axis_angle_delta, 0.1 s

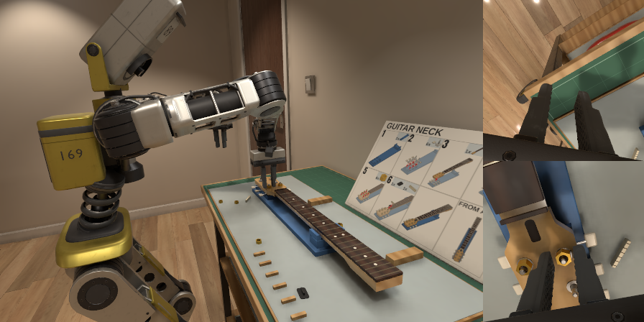R 477 -4 75, 0 0 -100, -98 20 0, 21. L 438 346 164, 0 1 -100, 60 -80 0, 25. Base. Camera 39 -797 402, 38 89 -26, 91 -41 -8

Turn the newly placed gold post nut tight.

right position: 0.0 0.0 0.0; rotation: 0.00 0.00 1.00 15.0; gripper: 2.8
left position: 0.0 0.0 0.0
base: 0.0 0.0 0.0
